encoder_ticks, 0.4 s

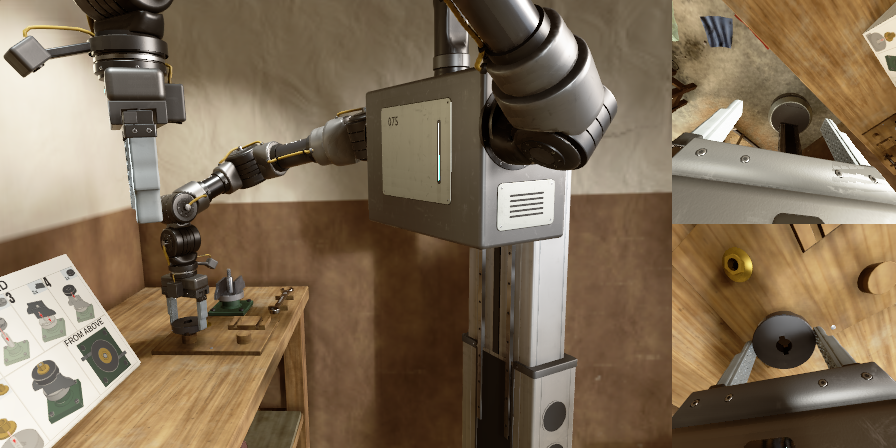R joints 73 58 -97 85 -68 -7 75, 486 -481 62, 0 0 -100, -65 76 0, 80. L joints 130 15 -128 77 -74 43 145, 595 218 438, 0 0 -100, 0 -100 0, 110. Torso joints 871. Base. Camera 621 732 489, -41 -90 -16, -91 42 -4
2882,2708,946,3012,1272,1972,2905,80,3523,2218,590,2924,1202,2534,3696,110,871,0,0,2048

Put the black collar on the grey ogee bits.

2940,2812,968,3083,1201,1997,2829,75,3524,2218,592,2927,1202,2533,3699,110,871,0,0,2048
